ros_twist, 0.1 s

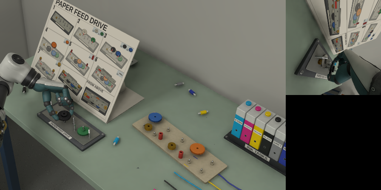R 505 -397 45, -63 -31 -71, 42 -91 2, 23, tips 14 19 125, 15 71 126, 7 44 67, -10 42 59, -22 40 53. Base. Camera -624 -478 1042, 77 -12 -63, -12 -99 5

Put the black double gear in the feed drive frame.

twist: {linear: {x: 0.002, y: 0.002, z: -0.044}, angular: {x: 0.00, y: 0.00, z: 0.00}}
gripper: {position: 0.008}
thumb: {thumb_x: 0.000, thumb_y: 0.000, thumb_z: 0.000}
index: {index_x: 0.000, index_y: 0.000, index_z: 0.000}
middle: {middle_x: 0.000, middle_y: 0.000, middle_z: 0.000}
ring: {ring_x: 0.000, ring_y: 0.000, ring_z: 0.000}
little: {little_x: 0.000, little_y: 0.000, little_z: 0.000}
cmd_vel: {linear: {x: 0.000, y: 0.000}, angular: {z: 0.00}}
